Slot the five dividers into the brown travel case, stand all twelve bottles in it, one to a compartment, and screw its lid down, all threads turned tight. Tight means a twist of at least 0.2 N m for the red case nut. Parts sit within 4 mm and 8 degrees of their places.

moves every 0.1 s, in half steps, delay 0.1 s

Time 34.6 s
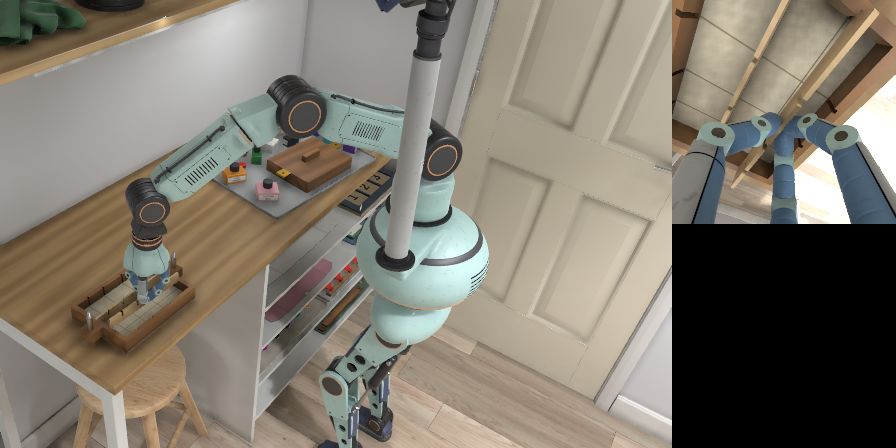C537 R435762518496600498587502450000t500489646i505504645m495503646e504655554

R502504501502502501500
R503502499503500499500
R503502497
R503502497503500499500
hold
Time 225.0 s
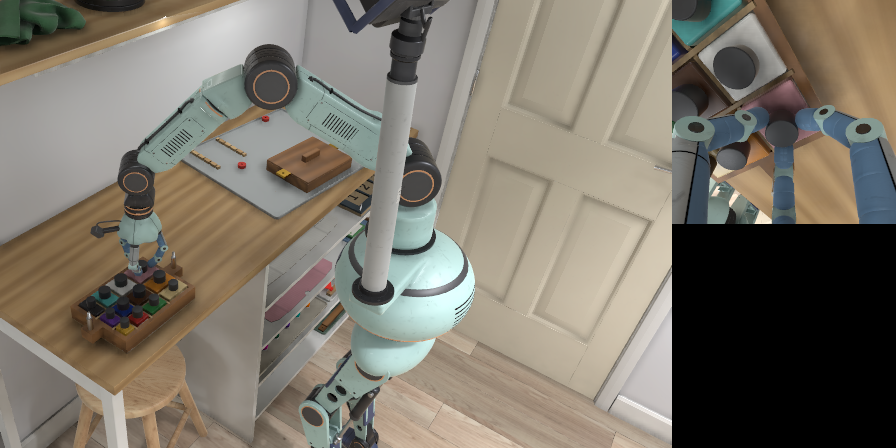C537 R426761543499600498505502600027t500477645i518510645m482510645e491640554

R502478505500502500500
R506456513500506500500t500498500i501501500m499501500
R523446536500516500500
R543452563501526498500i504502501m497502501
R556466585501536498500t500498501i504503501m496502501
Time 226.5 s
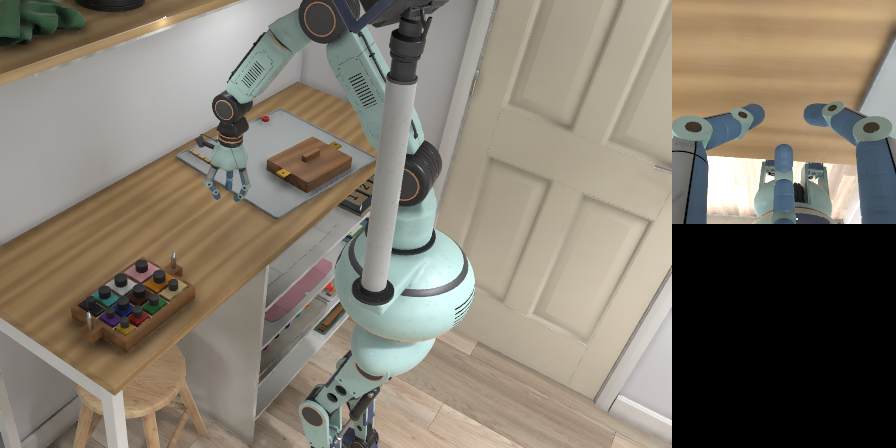C537 R471749611499600499589501545040t500472647i524514647m476514647e518616589

R575500613501548498500
R572500615503550499500
R574500615503550497500
R574500615501550496500
R574500615501550498500
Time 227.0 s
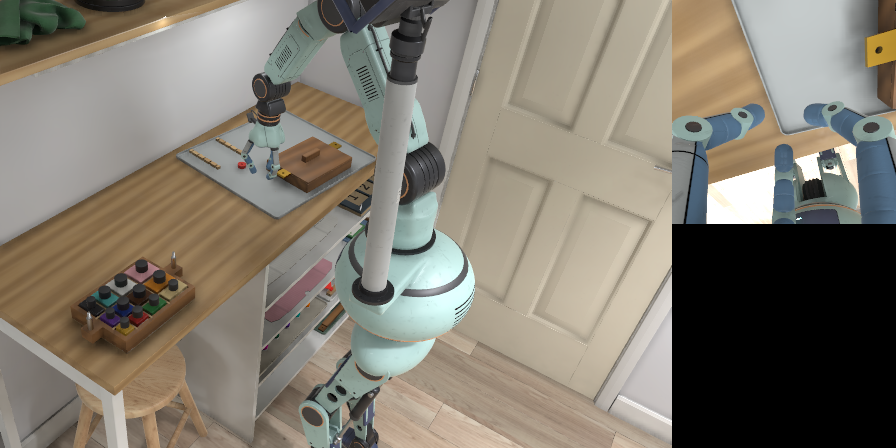C537 R492749642500600499600500499040t500472647i524514647m476514647e528617604

R575500613503548499500
R575500613503548499500
R575500613503550499500
R571500612503550499500
R564504598501542498500
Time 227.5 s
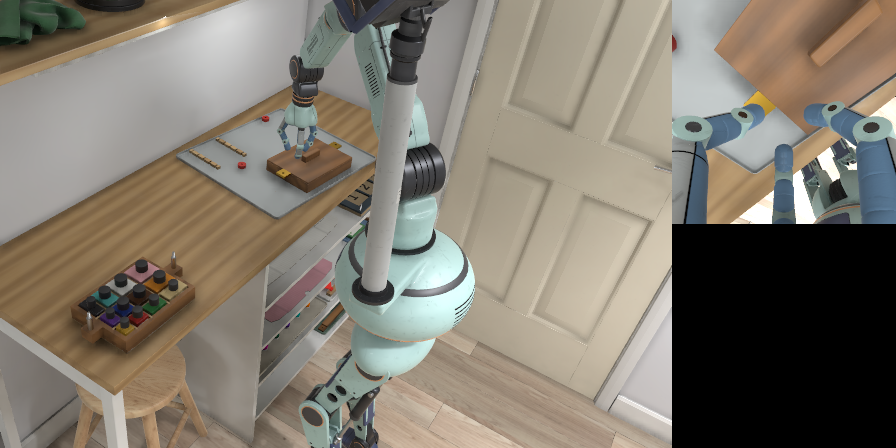C537 R512749673499600499589500454040t500472647i524514647m476514647e538623619

R553510582501534498500
R532522552503522499500
R515528527503512499500
R505520510
hold
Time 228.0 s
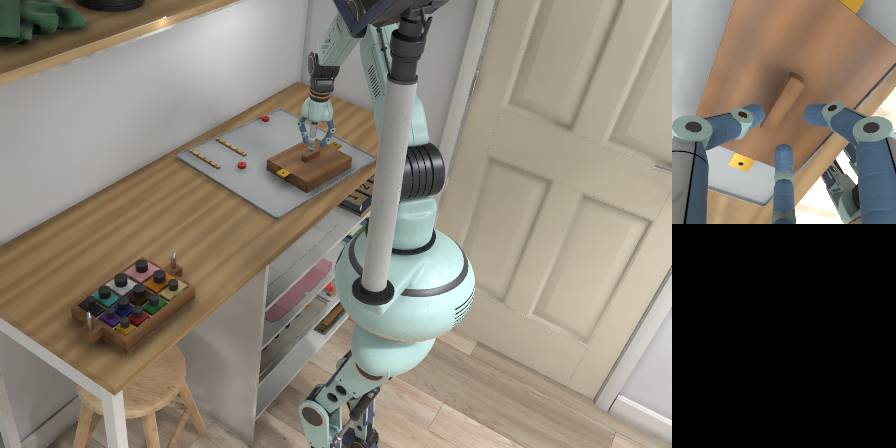C537 R520754686500600499578500438040t500472647i524514647m476514647e542630627

hold
hold
R500512500
R500526500
R500530500
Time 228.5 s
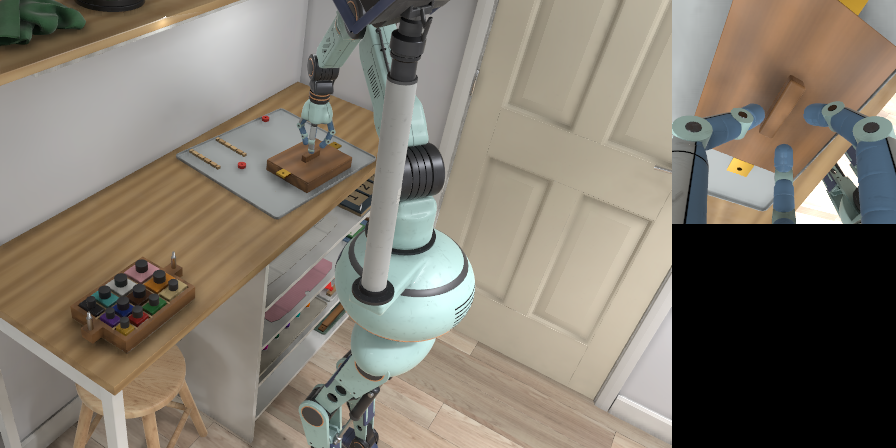C537 R520756686500600500578500438040t500472647i524514647m476514647e541631629

R501530498t500506500i495497500m505497500
R501528498i491495500m509495500
R498522499t500506500i495497500m505497500
R498512499t500506500i495497500m505497500
R500504500t500504499i496497498m504497498
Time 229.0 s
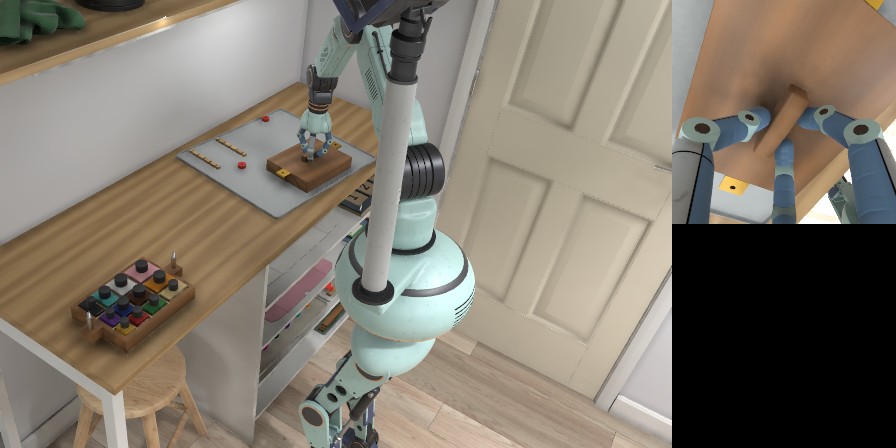C537 R520763685500600500578500438026t500479647i518511647m482511647e540635631

Rt500509496i488493494m512493494
Rt500515492i482489489m518489489
Ri486490491m515490491
Rt500516492i492490494m508490494
R500494500t500516491i497490496m503490496
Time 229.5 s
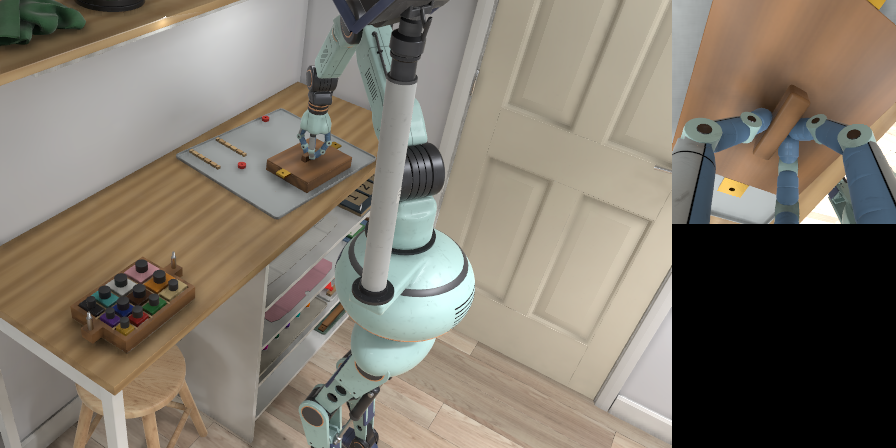C537 R520763685500600500578500438012t500480646i507509642m493509642e540635631

R500476500t500517491i497489496m503489496
R498454499i498488496m502488496
R495426492500496500500
R490406481500490500500t500515493i492491494m508491494
R478410462500478500500
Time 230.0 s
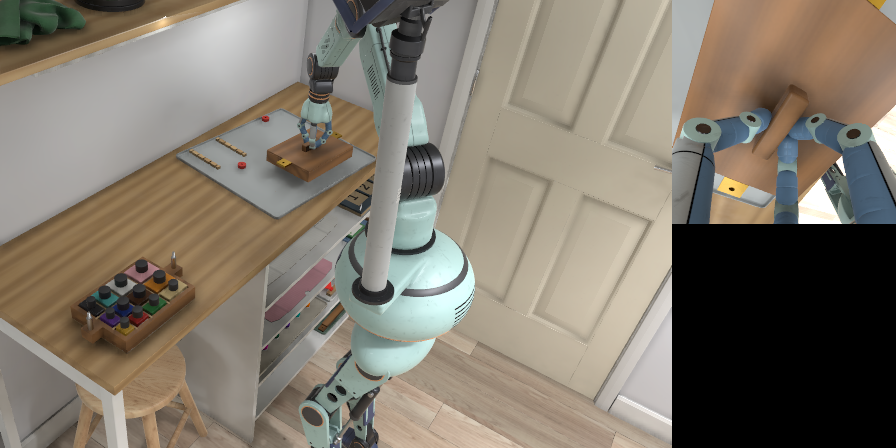C537 R519748684500600500580500441012t500480646i507508642m493508642e542626624

R464428437500464500500
R448452417500450500500
R440474398499440497500
R434490390499436497500
R430496384498434499500
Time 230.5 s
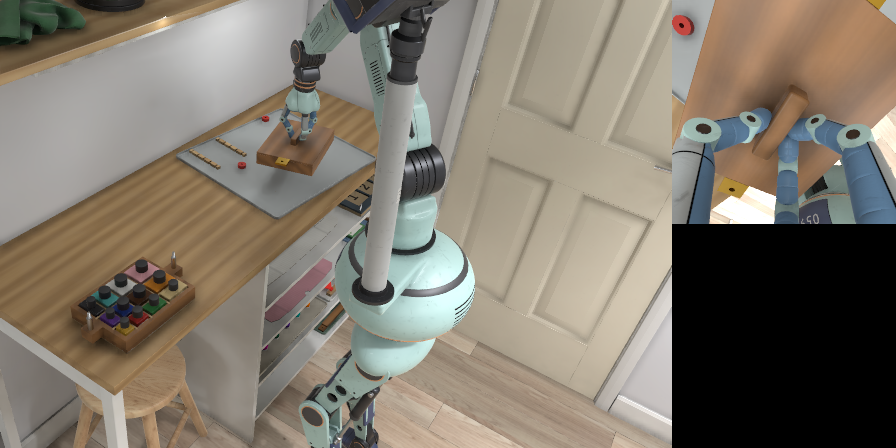C537 R505737660501600501599499484012t500480646i507508642m494508642e538614606

R431498382497432501500
R433500383497432501500
R431500382497432501500
R431500382498432499500
R430500384498432499500
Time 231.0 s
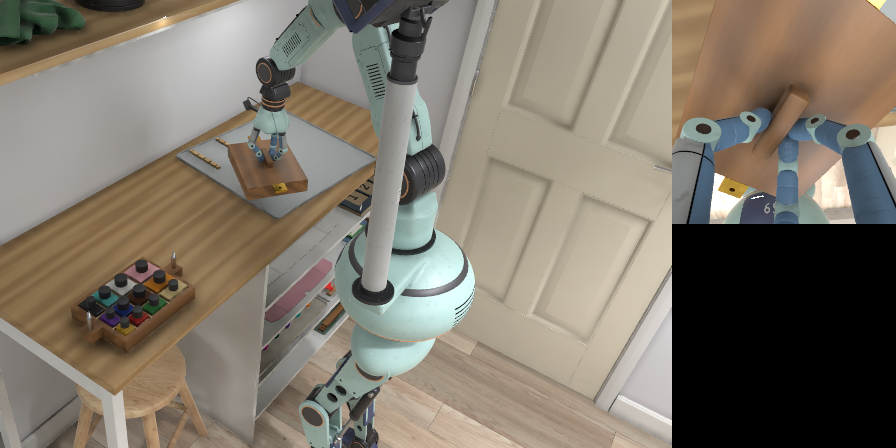C537 R487736628501600501588499547012t500480646i507508642m494508642e532609591

R430500384497432501500
R431500382497432501500
R430500380497432501500
R431500382497432501500
R429500382497432501500
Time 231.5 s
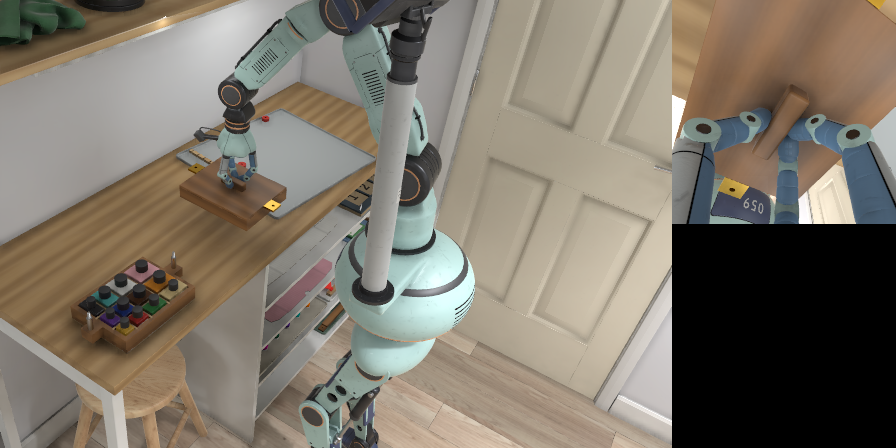C537 R468736595501600501542499591012t500480646i507508642m494508642e524610578

R430500384497432501500
R429500382497432501500
R429500382497432501500
R430500380498432499500
R430500380498432499500
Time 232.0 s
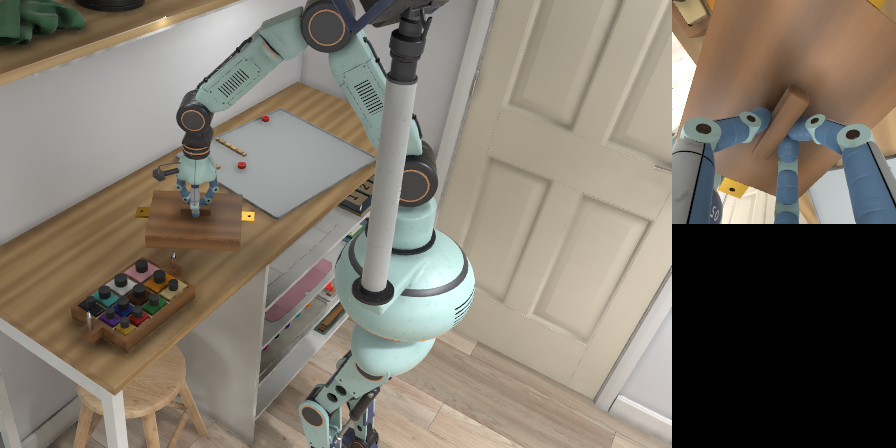C537 R449736563501600501478499598012t500480646i507508642m494508642e513615565

R429500382497432501500
R429500382497430501500
R432500385497434501500
R439502396497440501500
R449504415497450501500
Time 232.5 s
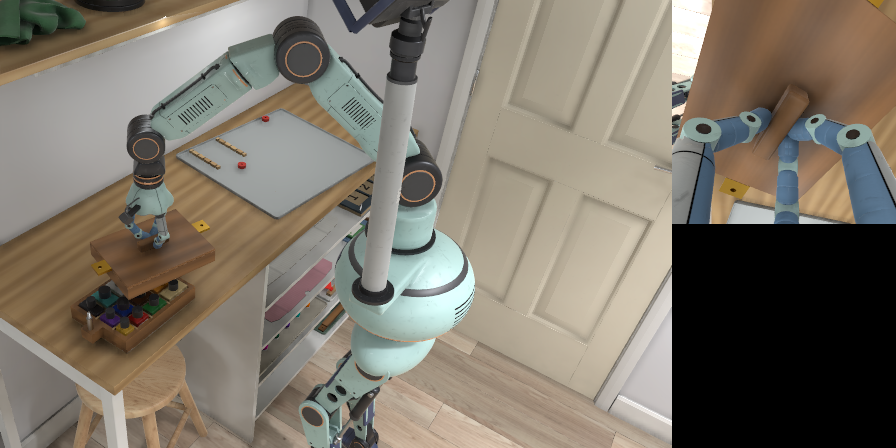C537 R431737532501600501425500567012t500480646i506508642m494508642e502626550

R466510442497466501500
R480514467499480502500
R492510486
hold
R500498500
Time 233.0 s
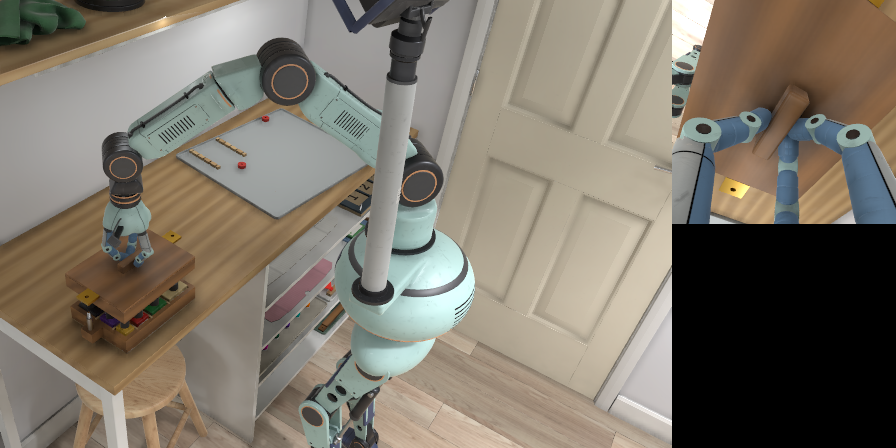C537 R426739523500600500415500552012t500480646i506508642m494508642e498632545

hold
R500500500498500499500
R499504502497500497500
R499508502495500496500
R499510502495500496500
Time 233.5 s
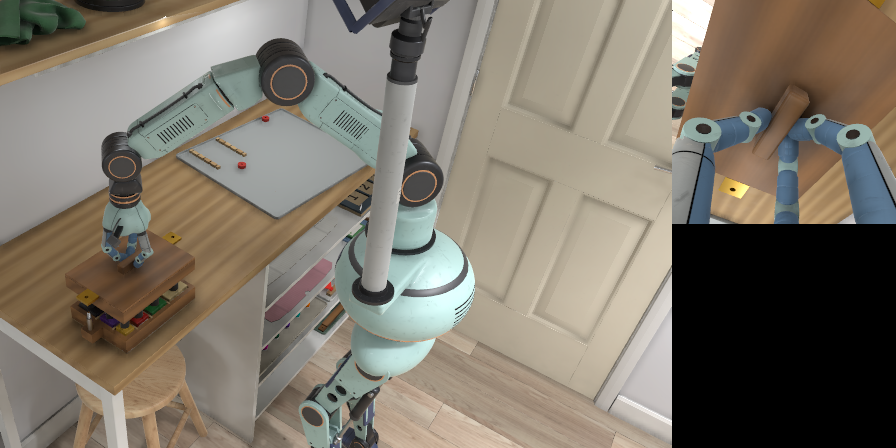C537 R426740523502600498415503552012t500480646i506508642m494508642e497633546

R499510502497500497500
R499508502
R502508501
R502510501
R500510500
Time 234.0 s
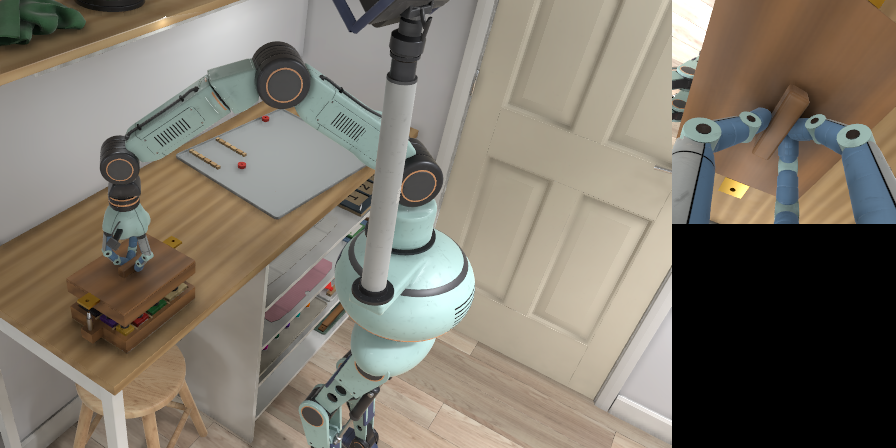C537 R426743524503600497415505552012t500480646i507508642m494508642e495635546

R500510500
R500510500
R500510500
R500510500
R500508500
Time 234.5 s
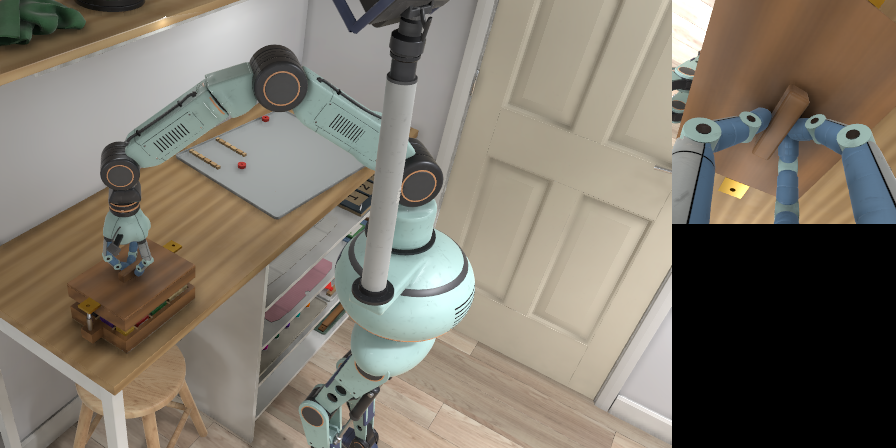C537 R426747524503600497415505552012t500480646i506508642m494508642e494637546

R500508500
R500510500
R500510500
R500508500
R499504502
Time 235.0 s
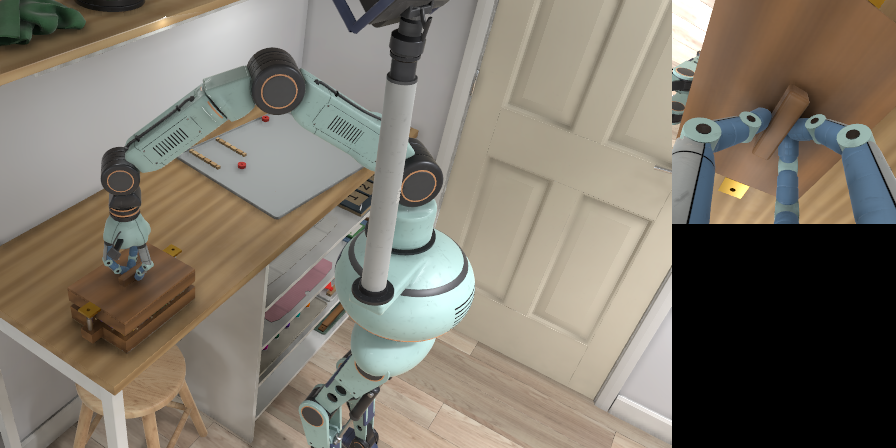C537 R426750524503600497415505552012t500480646i506508642m494508642e493638545

R499502504
R501500503
R505500498
R503500497
R496502499
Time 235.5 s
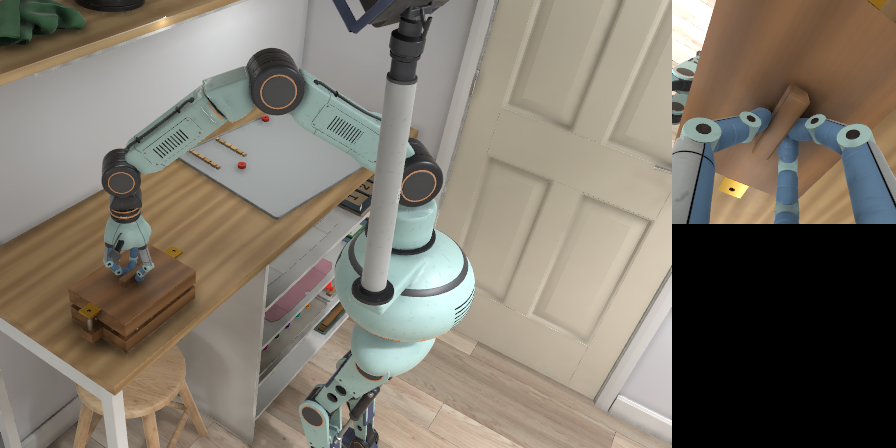C537 R426750524503600497415504552012t500480646i506508642m494508642e493638546

hold
R503500497
R503500499
R499500504
R499502504
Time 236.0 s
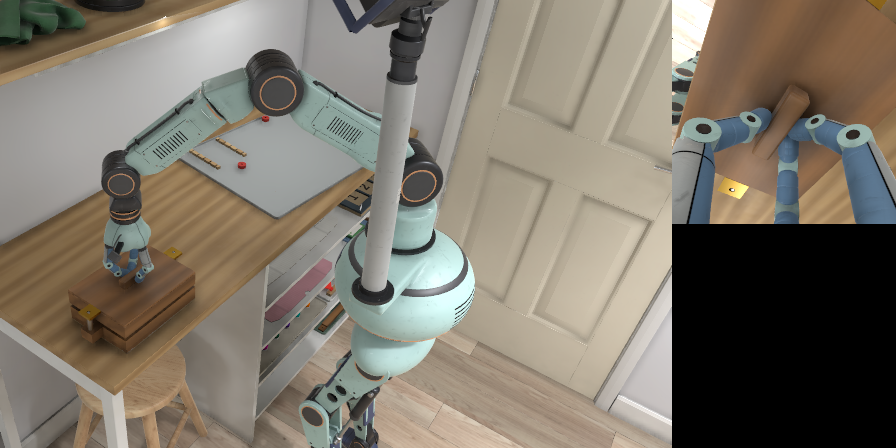C537 R426751524503600497415505552012t500480646i506508642m494508642e493639545

R500504500
R501508498
R501508498
R501508498
R502508501
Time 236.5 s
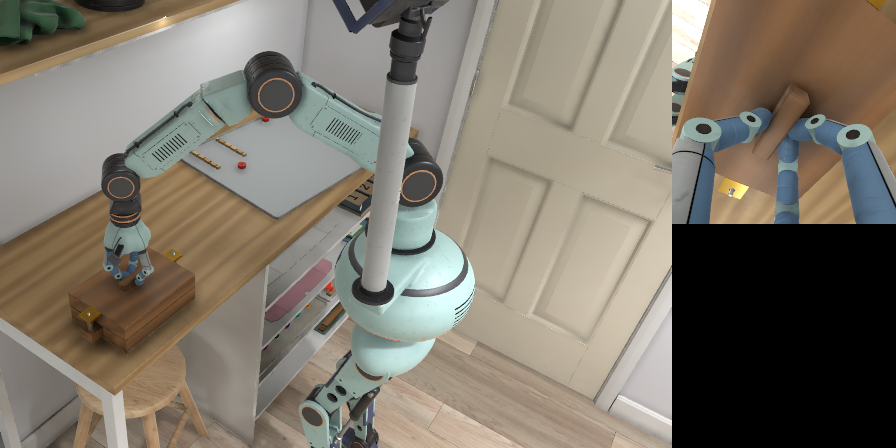C537 R426753524503600497415505552012t500480646i506508642m494508642e492640545

R502506501
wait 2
R500502500t500510495i495494496m505494496
R501500498t500502499i499499499m501499499
Rt500498500i501501500m499501500
Rt500496500i503502500m497502500
Rt500494500i508503501m492503501
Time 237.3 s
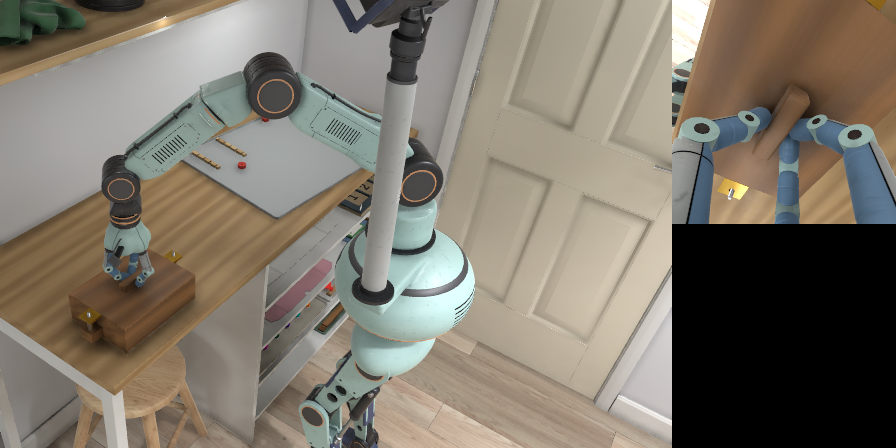C537 R426754523503600497415505552016t500477646i508510642m493510642e492640545

R500500500t500494500i513504503m487504503
Rt500497500i514503504m486503504
hold
R500490504t500502500i504500502m496500502
R503472510500498500500
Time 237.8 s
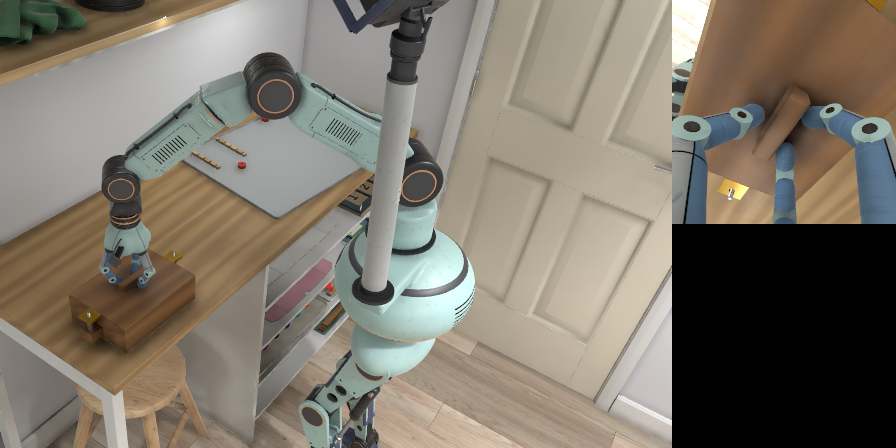C537 R426753524503600497415505552037t500473646i522514646m478514646e492640545

R508460531500490500500
R517458562499482502500
R525468588499476502500
R530480607500472500500
R532492619500468500500
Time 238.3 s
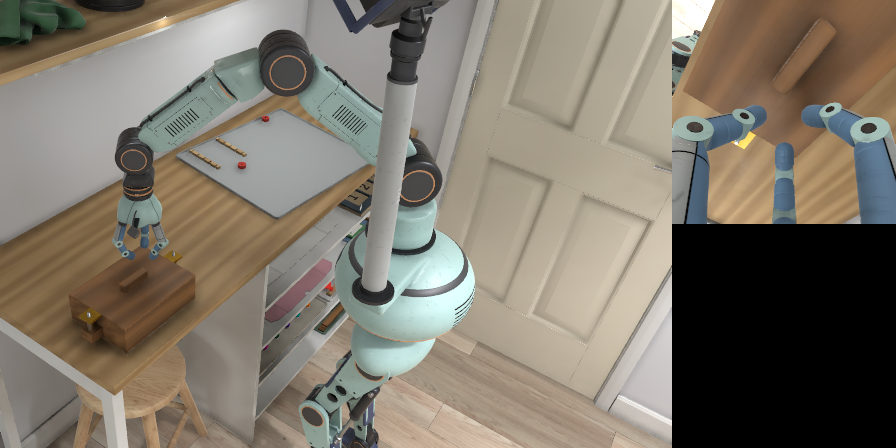C537 R431744542503600497407504536035t500474646i522513647m478513647e498629555

R534498626502466501500
R537500625502466501500
R536500627502466501500
R536498627502466501500
R536500627502466501500
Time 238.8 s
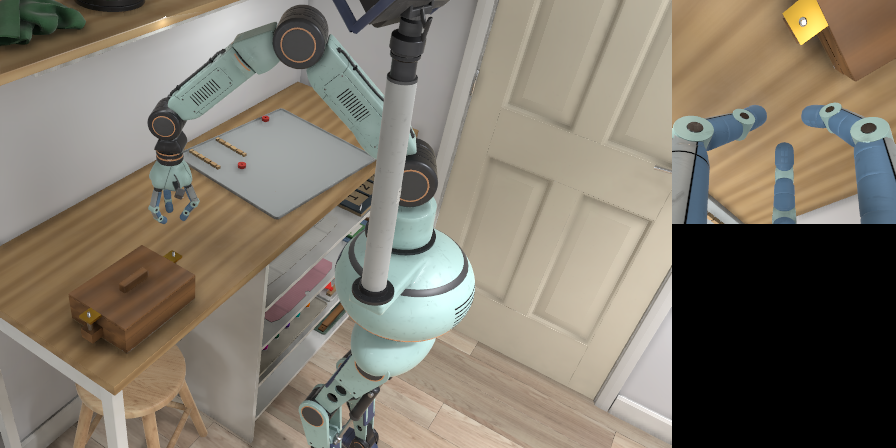C537 R441744577502600497400502504035t500474646i522513647m478513647e505623572

R536500627502466501500
R535500628502466501500
R537500625502466501500
R537500625502466501500
R536500627502466501500
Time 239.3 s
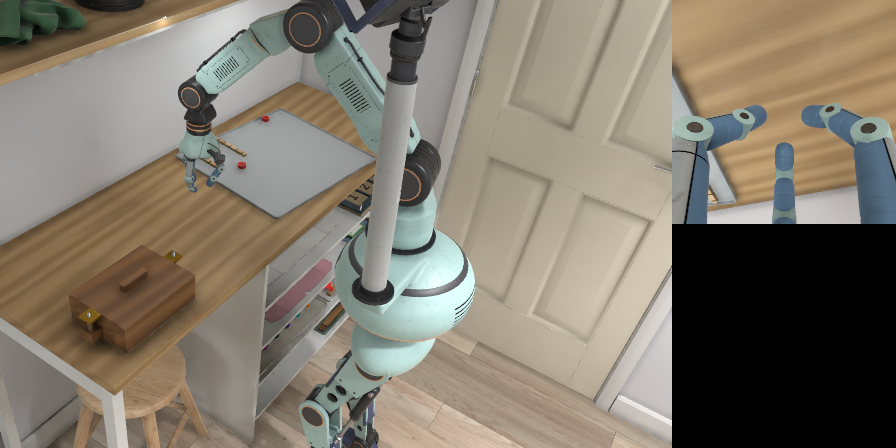C537 R451744612501600498404500472035t500474646i522513647m478513647e510623588

R535500628502464501500
R534500626503466499500
R536500627503466499500
R536500627502466501500
R535502624502466501500
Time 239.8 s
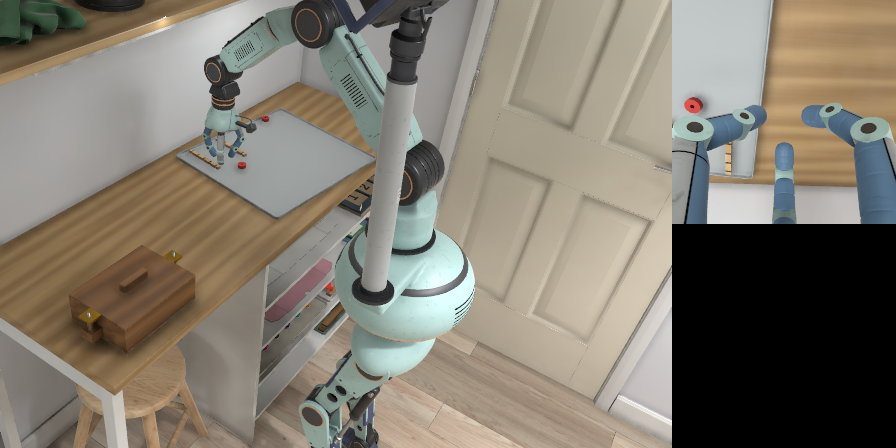C537 R460743647501600498418500443035t500474646i522513647m478513647e514628605

R532508614502468501500
R528518596504474501500
R523530577504478501500
R516542561502482501500
R512556547502488501500
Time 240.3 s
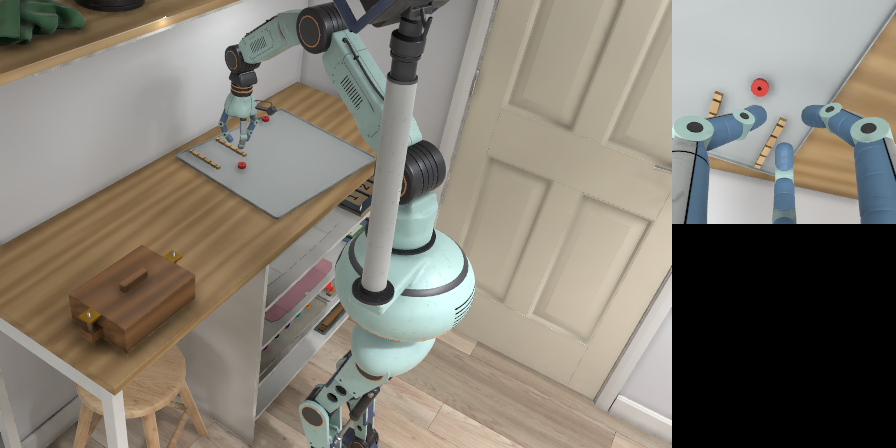C537 R467750672500600499434499424035t500474646i522513647m478513647e516639619

R509568533502492501500
R504564518
R501554509502498501500
R501534503
hold
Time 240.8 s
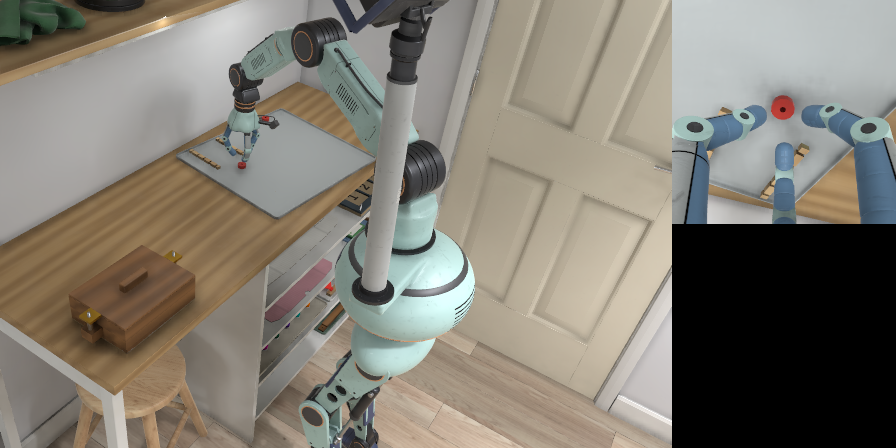C537 R469765677500600500438500422035t500474646i522513647m478513647e514649625

hold
hold
R497518501
R497536501
R499538502
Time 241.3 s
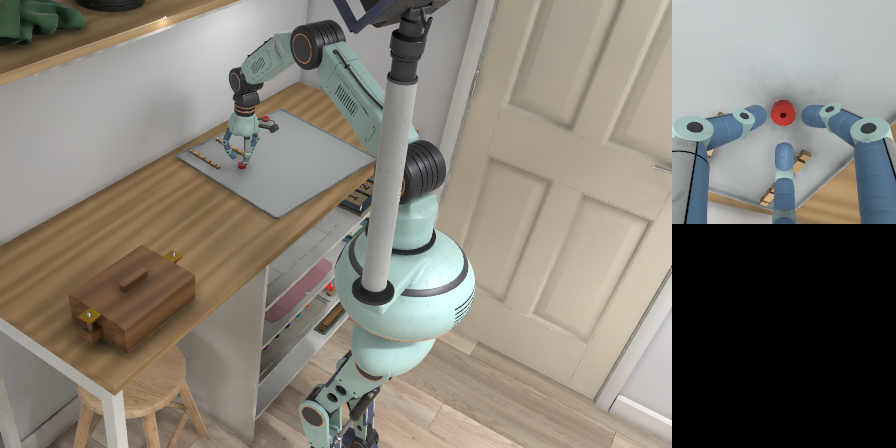C537 R468769677500600500438500422035t500474646i522513647m478513647e513652625

R500530500t500505500i495497500m505497500
R500518500t500501499i498498499m502498499
R500506500t500505498i493495497m507495497
R500502500t500504500i496497500m504497500
Rt500505501i498499501m502499501
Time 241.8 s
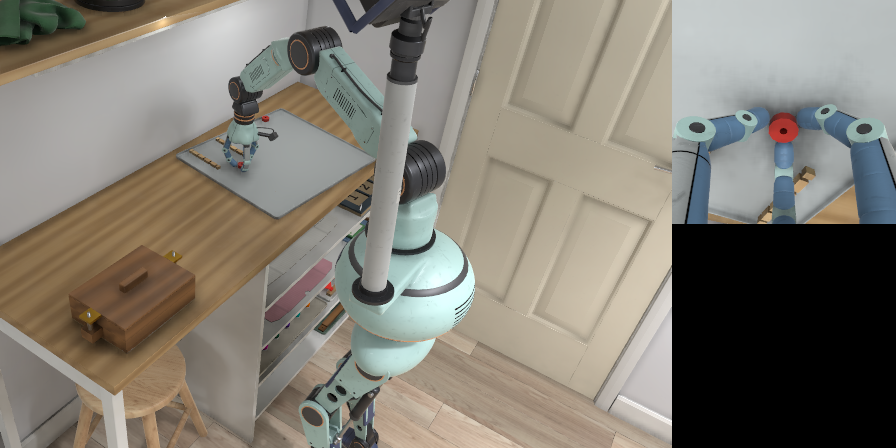C537 R468773677500600500438500422024t500479645i517509645m483509645e512655626

Rt500497502i501501502m499501502
Rt500501499i496498498m504498498
Rt500506496i490494494m510494494
Rt500514494i483490491m517490491
R500496500i485492492
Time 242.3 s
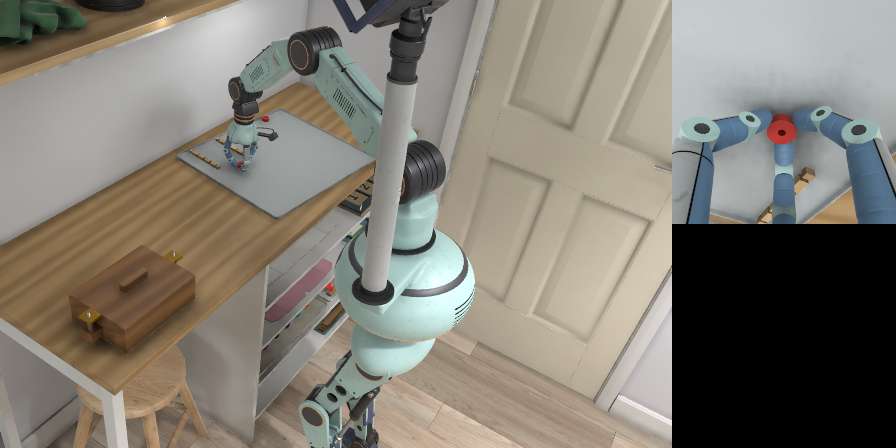C537 R468773677500600500438500422019t500481645i515508645m485509645e512655626

R500478500
R500456500i486493493
R500430496
R497412490500496500500
R491408473500488500500
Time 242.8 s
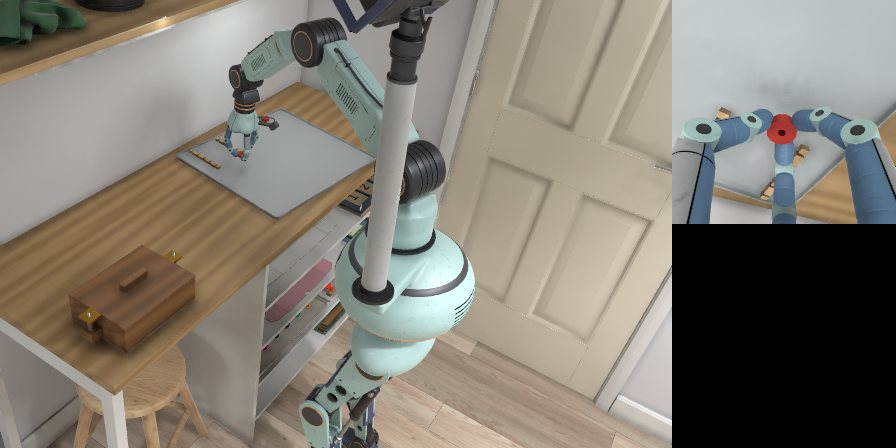C537 R468759676499600501439500421019t500481646i515508645m485509646e515645623

R486418452499482497500
R476436427499472497500
R469458407498464499500
R462478390498458499500
R461492381500454500500
